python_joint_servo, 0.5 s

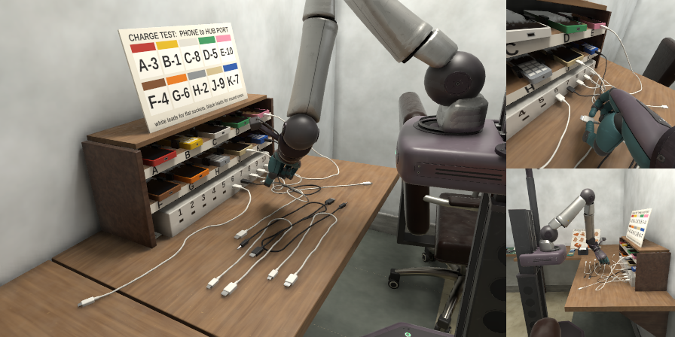R joints -5 50 29 120 85 -64 18, 471 80 70, 43 7 -90, 17 -99 0, 2, tips 17 34 106, 19 57 108, 7 45 64, -10 42 57, -21 41 52. Torso joints 743. Base. Camera 111 922 479, 40 -84 -37, -91 -41 -5
arm.servo_j([-0.094, 0.865, 0.505, 2.102, 1.488, -1.109, 0.314])
arm.gripper.move(0.002)
arm.move_thumb(0.017, 0.034, 0.106)
arm.move_index(0.019, 0.057, 0.108)
arm.move_middle(0.007, 0.045, 0.064)
arm.move_ring(-0.010, 0.042, 0.057)
arm.move_little(-0.021, 0.041, 0.052)
torso.move(0.743)
base.move(0.000, 0.000, 0.000)

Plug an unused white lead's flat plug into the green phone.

arm.servo_j([-0.154, 1.076, 0.434, 1.987, 1.367, -1.102, 0.416])
arm.gripper.move(0.000)
arm.move_thumb(0.018, 0.043, 0.101)
arm.move_index(0.020, 0.049, 0.103)
arm.move_middle(0.007, 0.045, 0.063)
arm.move_ring(-0.010, 0.043, 0.056)
arm.move_little(-0.021, 0.042, 0.051)
